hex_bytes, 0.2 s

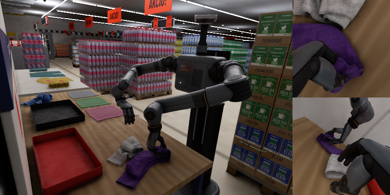R -84 435 933, 16 94 -30, 44 -34 -83, 50, tips 17 13 123, 27 80 125, 6 80 125, -16 80 121. L 104 492 739, 70 69 18, 67 -72 18, 3, tips 17 -37 123, 24 -55 124, 6 -57 124, -13 -51 121. Base. Camera 537, 1 29 96, 100 -4 0

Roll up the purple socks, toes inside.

8008008008008008007968008008008008008008008008008008008007F77AD8087AF805803FFF800800800800800800800800800800800800800800800
